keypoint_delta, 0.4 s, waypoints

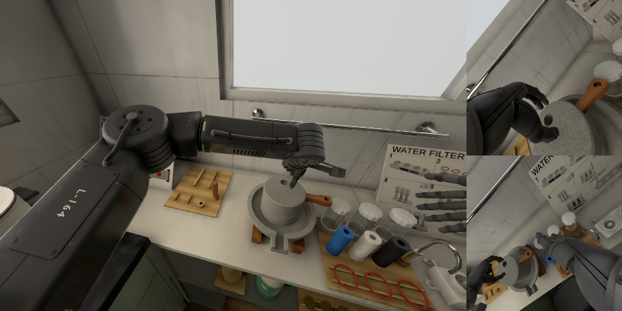R 352 227 192, -84 39 37, 52 75 40, 40, tips 58 73 72, 29 120 81, 5 132 82, -19 124 78, -41 102 71. L 183 332 347, -4 100 4, -42 2 -91, 42, tips 13 -12 104, 20 -66 105, 5 -66 105, -8 -34 55, -18 -33 48. Base. Camera 546, 0 58 82, 100 0 0

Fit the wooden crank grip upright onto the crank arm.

R500500499i500502497m500500500r500500500l500502497 L342506559506500499506501489t500500500i500500500m500501500r500500500l500500501 B500500500
